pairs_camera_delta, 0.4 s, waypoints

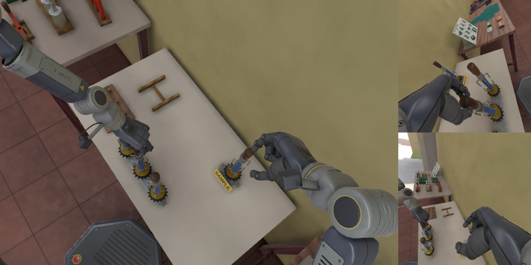R 117 58 593, -52 28 81, 12 -91 39, 24, tips 15 20 124, 15 74 125, 7 43 74, -10 40 66, -22 39 60. L -200 51 920, -10 38 92, -92 -38 6, 22, tips 15 -27 124, 24 -63 125, 5 -64 125, -10 -42 56, -22 -41 51. Base. Camera 1946, 10 -38 -92

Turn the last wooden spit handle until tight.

R: position x=+0 y=+0 z=+0 grip=+1 thumb thumb_x=+0 thumb_y=+0 thumb_z=+0 index index_x=+0 index_y=-1 index_z=+0 middle middle_x=+0 middle_y=+0 middle_z=+0 ring ring_x=+0 ring_y=+0 ring_z=+0 little little_x=+0 little_y=+0 little_z=-1 | L: position x=+0 y=+0 z=-1 rotation rx=-5.3 ry=+17.9 rz=+43.7 grip=-15 thumb thumb_x=+1 thumb_y=-16 thumb_z=-4 index index_x=-2 index_y=+10 index_z=-3 middle middle_x=+0 middle_y=+7 middle_z=-3 ring ring_x=-1 ring_y=-1 ring_z=-1 little little_x=+0 little_y=-1 little_z=+0 | base forward=+0 left=+0 turn_left=+0.0
